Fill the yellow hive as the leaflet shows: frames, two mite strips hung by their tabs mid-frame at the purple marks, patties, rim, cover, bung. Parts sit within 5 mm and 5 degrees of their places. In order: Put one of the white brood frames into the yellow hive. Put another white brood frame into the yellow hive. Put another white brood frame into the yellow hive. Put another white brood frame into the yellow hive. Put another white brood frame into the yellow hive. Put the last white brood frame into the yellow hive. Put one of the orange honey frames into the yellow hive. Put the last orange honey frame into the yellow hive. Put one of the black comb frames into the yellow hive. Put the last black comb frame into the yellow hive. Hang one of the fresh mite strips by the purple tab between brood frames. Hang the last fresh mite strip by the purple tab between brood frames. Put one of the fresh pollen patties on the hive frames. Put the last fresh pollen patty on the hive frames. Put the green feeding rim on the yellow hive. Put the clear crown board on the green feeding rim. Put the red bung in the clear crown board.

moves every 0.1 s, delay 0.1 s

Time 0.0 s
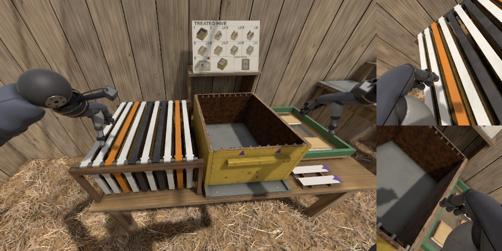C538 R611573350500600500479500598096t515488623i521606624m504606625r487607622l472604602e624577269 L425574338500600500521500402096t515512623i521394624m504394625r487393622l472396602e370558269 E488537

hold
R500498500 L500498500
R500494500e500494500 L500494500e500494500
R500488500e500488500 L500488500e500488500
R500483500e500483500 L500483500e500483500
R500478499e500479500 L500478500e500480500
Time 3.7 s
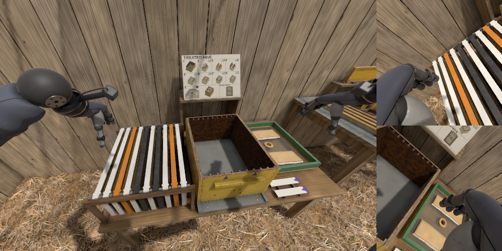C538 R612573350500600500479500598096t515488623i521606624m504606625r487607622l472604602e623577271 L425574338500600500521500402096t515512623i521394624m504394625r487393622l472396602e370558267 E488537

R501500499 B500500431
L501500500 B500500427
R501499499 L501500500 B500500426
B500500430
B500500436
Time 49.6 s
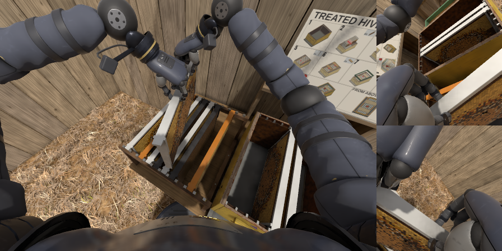C555 R494574363503599513403500524008t514532623i516564625m507544563r490542556l478542551e570565315 L486574328503599514403499524008t516469623i515436624m507455562r489457556l478459551e389537301 E500554

R516496486500493500500 L524497484500494500500e513489506
R509497491 L514497490500496500500e507492503
R504497495499499500500 L505497494e503496501
L501497497e500499500
R500497499500500500500 L500497499501500499500e499499499
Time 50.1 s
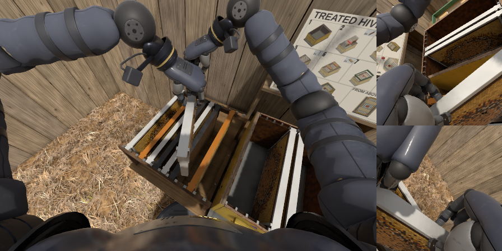C555 R500573357502599513401500516008t515531623i516564625m507544563r490542556l478542551e578567312 L495573322501599513401499516008t516469623i515436624m507455562r489457556l478459551e394531303 E500554

L500497499
hold
hold
R499496499 B500500494
B500500484
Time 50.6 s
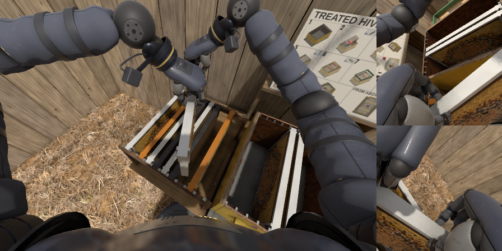C555 R500573357502599513401500516008t515531623i516564625m507544563r490542556l478542551e578567312 L495573323502599514401500515008t516469623i515436624m507455562r489457556l478459551e394531303 E500554

B500500471
R503497499 L502497499 B500500460
B500500450
L502497498 B500500441
R501497498 B500500434
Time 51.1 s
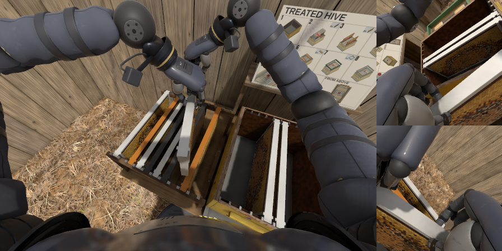C555 R500573357502599513401500516008t515532623i516564625m507544563r490542556l478542551e576567314 L495573323502599514401500515008t516469623i515436624m507455562r489457556l478459551e393531301 E500554

B500500428
B500500424
B500500422
L501496498 B500500421
B500500422
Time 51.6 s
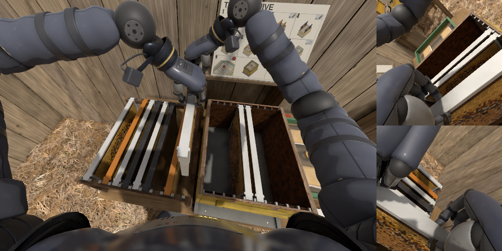C555 R501573357502599513401500516008t515532623i516564625m507544563r490542556l478542551e575567314 L495573323502599514401500515008t516469623i515436624m507455562r489457556l478459551e392531300 E500554

B500500425
B500500431
L499497498 B500500437
B500500445
B500500454
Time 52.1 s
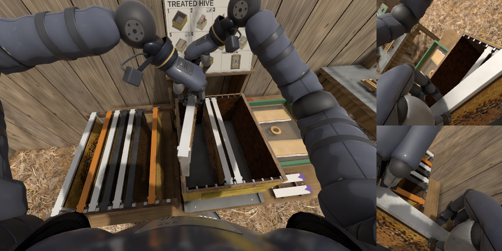C555 R501573357502599513401500516008t515531623i516564625m507544563r490542556l478542551e576567314 L496573323502599514401500515008t516469623i515436624m507455562r489457556l478459551e393531301 E500554

Rt507540479m500501500r499501500 B500500465
R498496499 L498497498 B500500476
B500500488
R497496499 L497497499t504462480
Re501496500
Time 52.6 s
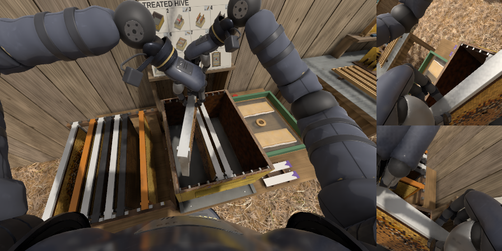C555 R500573358502599513401500516008t515531624i516564625m507545563r490543556l478542551e577567312 L495573323502599514401500515008t516469623i515436624m507455562r489457556l478459551e394531303 E500554

hold
R500497498
hold
hold
hold
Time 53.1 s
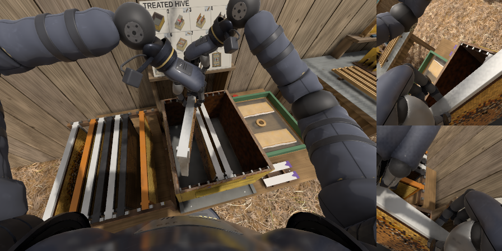C555 R500574358502599513401500516008t515531624i516564625m507545563r490543556l478542551e578567312 L495574323502599514401500516008t515469623i515436624m507455562r489457556l478459551e394531303 E500554

R500496498 L500496498
R503496499500499500500 L504496498500499500500
R507497500500497500500 L511497499500497500500
R514497501500495500500 L521497501500495500500
R521497503500493500500 L530497502500493500500
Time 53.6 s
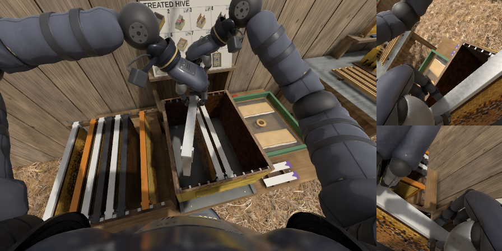C555 R502574358502599513401500513008t515531624i516564625m507545563r490543556l478542551e579567312 L498574323501599514401500513008t515469623i515436624m507455562r489457556l478459551e396531304 E500554

R528497505500490500500 L541497504500490500500e536485513
R534497505500488500500 L549498505500488500500e545481513
R536497505499487500500 L553497506500487500500e551481511
R536498505499487500500 L552497506500487499500e551482507
R530497504500489500500 L544496505501488499500e545487504
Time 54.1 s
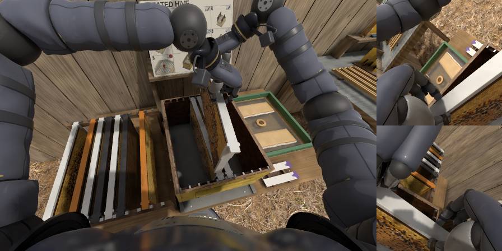C555 R519574362499599512400500492008t515531624i516564625m507545563r490543556l478542551e584567309 L522574327498599512400499492008t515469623i515436624m507455562r489457556l478459551e416523311 E500554

R523496503500492500500 L534496504501491499500e536491502
R514496501500494499500 L522496502501494499500e525494500
R507496500500496499500 L512497501500496500500e515495499
L505496499
R499496498
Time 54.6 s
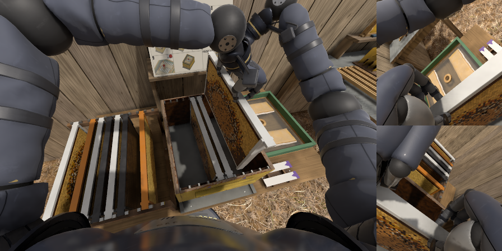C555 R528574364497599512402500480008t515531624i516564625m507545563r490543556l478542551e587565308 L536574329497599512402499479008t515469623i515436624m507455562r489457556l478459551e434519312 E500554

hold
hold
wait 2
R499496498
R499495497
hold
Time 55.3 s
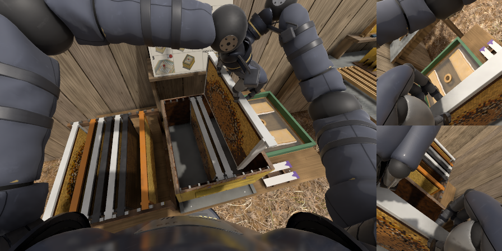C555 R528574363498599512402500480008t515531624i516564625m507545563r490543556l478542551e587565308 L536574329497599512402499479008t515469623i515436624m507455562r489457556l478459551e434519312 E500554

R499496497
hold
hold
R500500499500501500500 L499500499
R500505499499501500500 L499505500500501499500
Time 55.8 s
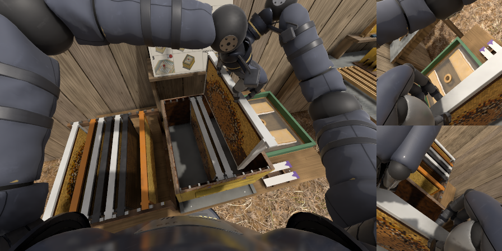C555 R528574363498599512402500480008t515531624i516564625m507545563r490543556l478542551e587565308 L536574329497599512402499479008t516469623i515436624m507455562r489457556l478459551e434519312 E500554

R500514499 L499514500
R499521499 L499521500
R499528498 L499529499
R499533497 L499534498e503514505
R500540497 L498541498e505516505
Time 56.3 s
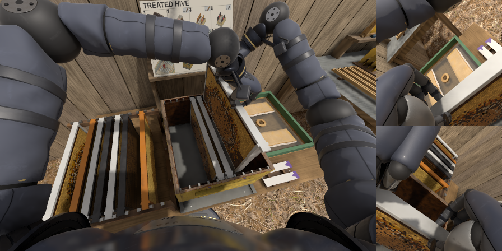C555 R528585364498599511402500480008t514532623i516564625m507545563r490543556l478542551e588571306 L536585330498599512402500480008t516469623i515436624m507455562r489457556l478459551e434524314 E500554

R499545497 L498545498e505521506
R498548497 L498547498e506524506
R498548497 L498547499e507524505
R498546497 L498545499e507528505
R499542497 L498542499t502462481i508540478e506529504
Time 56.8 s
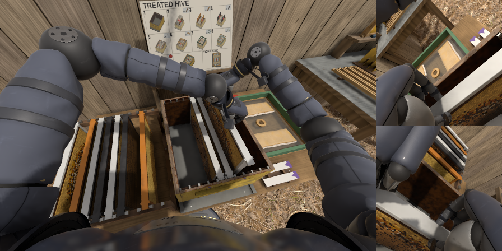C555 R528610363498599511402500481008t514532623i516565625m507545563r490543556l478542551e589583301 L535610329498599511402500480008t516469623i515436624m507455562r489457556l478459551e437536317 E500554

R498536497 L498535499e505523502
R498529497 L498528498e503518501
R498517497 L499517499e504514501
R499508498 L499508499e502508500
R499502497e501502499 L499501499e502503500
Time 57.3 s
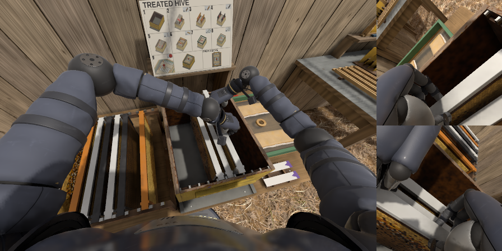C555 R527630363498599510402500481008t514531623i516564625m507545563r490543556l478542551e588591297 L535630329498599511402500480008t516469623i516436624m507455562r489457556l478459551e439549318 E500554

Rt509540479 Le500499500
L500494500
hold
hold
R500499498 L500499500
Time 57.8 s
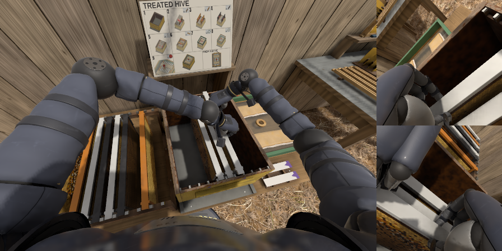C555 R527631363498599511402500481008t515531624i516564625m507545563r490543556l478542551e588591297 L535631329498599512402500480008t516469623i516436624m507455562r489457556l478459551e439549318 E500554

R500503498 L500503500
R500506497 L499506499
R499508497 L499507499
R499508498 L499507500
R499507498 L500506500
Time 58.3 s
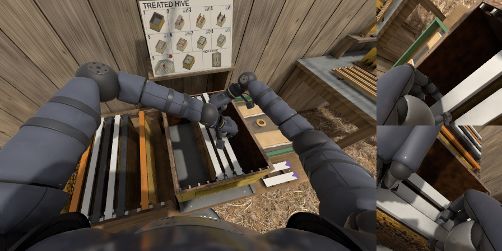C555 R527635363498599511402500481008t515531624i516564625m507545563r490543556l478542551e587592297 L535635329498599512402500480008t516469623i516436624m507455562r489457556l478459551e439552318 E500554

R499504498 L500505500
R499503497 L499504499
L498504499
R499501497500500500500
hold
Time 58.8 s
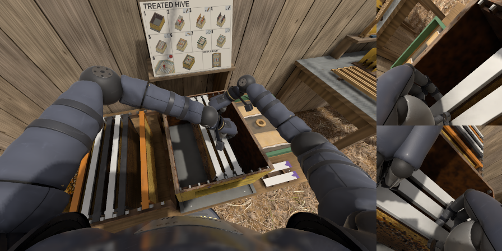C555 R528638364498599512402500481008t515531624i516564625m507545563r490543556l478542551e587594297 L535637330498599512402500480008t515468623i516435625m507455562r489457556l478459551e440555319 E500554

hold
R498504498t507532487i506469486 L498507500t502471488i506532485
Rt502512497i501489497 Lt501490497i502512497
Rt500499500i500501500 Lt500501500i500499500
Rt500499499i500503500 Lt500502500i501498500
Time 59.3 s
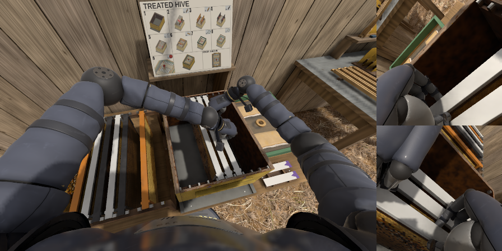C555 R527638364497599512402499481010t515529624i515563625m507545563r490543556l478542551e587594297 L535639330498599512402500480008t515469623i515435625m507455562r489457556l478459551e440555319 E500554

Rt500498499i500504500 Lt499502500i500497500
Ri500504500
R499500498i500505500 L497500500i500499500
R498495498 L497495500t499502500i500503500
R497488498i500505500 L496488500500500500500t499503499
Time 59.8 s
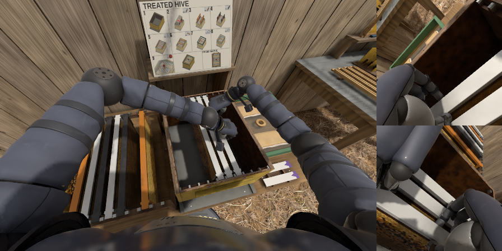C555 R528638364497599512402499481013t514527623i515565625m507545563r490543556l478542551e587594296 L535638330498599512402500480011t516470624i516432625m507455562r489457556l478459551e440555319 E500554

R494479498 L492478499500501500500e493481501
R489475498500501499500t500497501i500502501m500499502r500499502l500499501e500494503 L487475497500502500500t499503500m500500501e487476500
R478481496500504500500i500498501m500498506r500498504l500498504e496496506 L474482495500503500500t500503501i500499500m500501505r500500503l501502503e475480499
R466491495500505500500t501499501m500498507r500499503l501497504 L460491494500504500500i499498500m500502507r500502506l501502506
R457497494500505500500m500499507r500499506l501499505 L450497493500506500500i499498500m500501507r500501503
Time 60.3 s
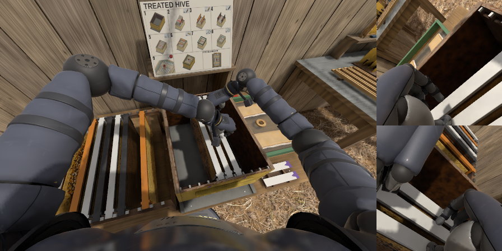C555 R522629363498599512401500483017t514525624i515569625m507544566r490541558l478541552e587592298 L529629329498599513401500483013t515474623i516435625m507456564r490457557l478459552e434547319 E500554

R452499493500506500500m500500505 L445500492500507500500m500502504r500502505l500500502
R452500493500507500500m500500502r500499505l501500503 L444500491500507501500i500499500m499500502l500500502e453484487
R452499493501507500500m499501502r500500502 L444500491500506501500m499500502e457480484
R453499493501506500500r500500502l500500502 L444500492500506501500r500500502e454485480
R452499492501506500500 L444500493500506500500m500499502l501500502e449499475
